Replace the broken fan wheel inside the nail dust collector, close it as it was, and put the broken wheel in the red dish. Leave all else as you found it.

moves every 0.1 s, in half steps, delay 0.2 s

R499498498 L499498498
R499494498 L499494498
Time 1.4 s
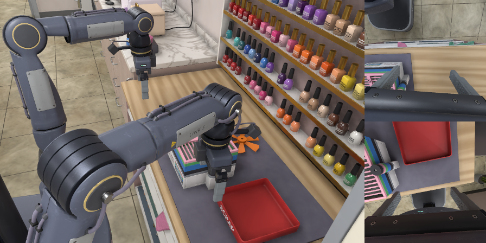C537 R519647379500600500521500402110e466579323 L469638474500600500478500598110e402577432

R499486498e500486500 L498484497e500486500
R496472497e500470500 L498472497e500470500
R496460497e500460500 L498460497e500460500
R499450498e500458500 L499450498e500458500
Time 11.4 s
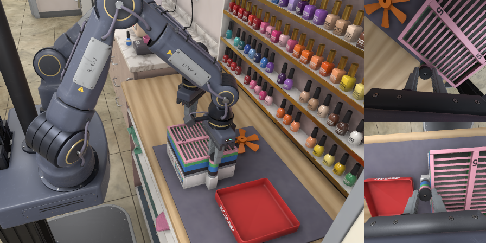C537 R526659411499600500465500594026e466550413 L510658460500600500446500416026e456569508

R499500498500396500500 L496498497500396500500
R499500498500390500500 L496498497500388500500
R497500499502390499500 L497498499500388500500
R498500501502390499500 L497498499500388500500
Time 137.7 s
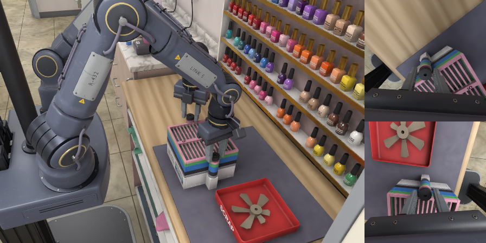C537 R526658412500600498419499441035e469548396 L510658460500600501595500470035e453563499

R498498501500392500500 L498498501500392500500
R498498501500394500500 L497498499500394500500
R498498501500394500500 L497500499500394500500
R498498501500392500500 L497500499500392500500
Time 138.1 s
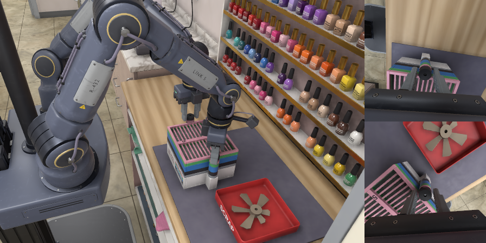C537 R526658411501600499488499401035e470549388 L510658460499600500587500549035e451560492

R498498501500394500500 L498498501500392500500
R497498499500394500500 L497498502500394500500
R497498499499392498500 L497498502500394500500
R498500501499396498500 L497500499500396500500
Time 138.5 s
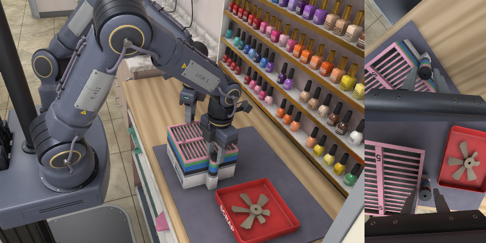C537 R527658412501600500563500422035e472550382 L510658460499600500525501597035e449557485

R497500502500392500500 L498500501500392500500
R497498502500392500500 L498498501500392500500
R498498501500394500500 L498498501500394500500
R498498501500394500500 L497498499500394500500
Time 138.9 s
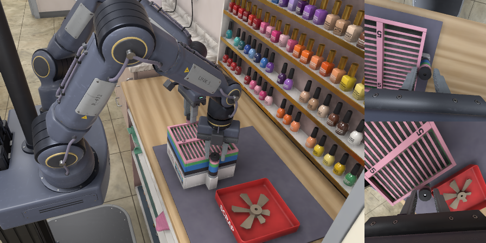C537 R526658412501600501600499492035e474552377 L510658460500600499447501585035e447556478

R498498501500394500500 L498498501500394500500
R496498500500392500500 L498498501500392500500
R497498502500394500500 L498500501500394500500
R498498501500394500500 L497500502500396500500
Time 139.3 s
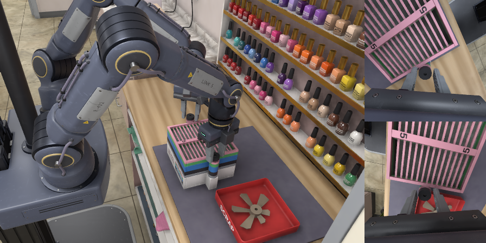C537 R526658412500600501575499566035e475554372 L510658460500600499402500521035e445556470

R498500501500392500500 L497498502500394500500
R498500501502392499500 L498498501500392500500
R497498502502392499500 L498498501502392499500
R497498499500404500500 L498498501502404499500
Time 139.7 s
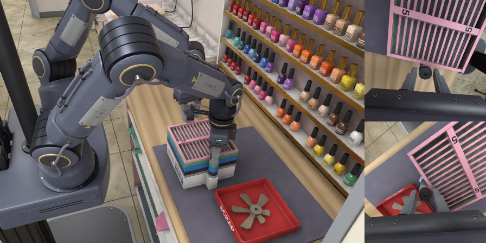C537 R526658411499600501505500600035e477556368 L510658460501600499417500445035e443557461

R498498501500442500500 L498498501500442500500
R498498501500480500500 L498500501500480500500
R497498502
hold
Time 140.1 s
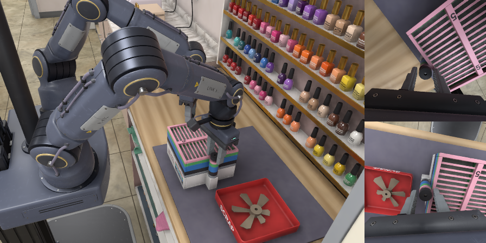C537 R526658411499600500443499582035e479559365 L510658460501600500468500405035e442559453

hold
R498498501500500500465 L497498502500500500465
hold
hold
L498498501
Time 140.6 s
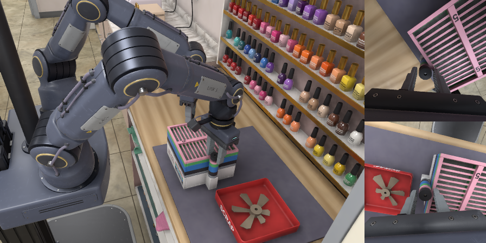C537 R526658411498600500442499581035e479559365 L510658460501600500469500405035e442559453

hold
hold
hold
R498498501499528498500 L499498503500528500500
R498498501499572498500 L499498503500572500500
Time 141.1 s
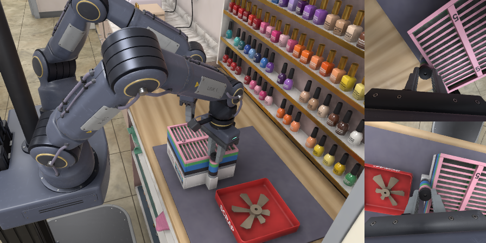C537 R526658411498600500442499581025e479559365 L510658460501600500469500405026e442559453

R498498501500600500500 L498498501500600500500
R498498501500606500500 L498498501500608500500
R498498501500606500500 L498498501498606501500
R498498501500608500500 L498498501498608501500
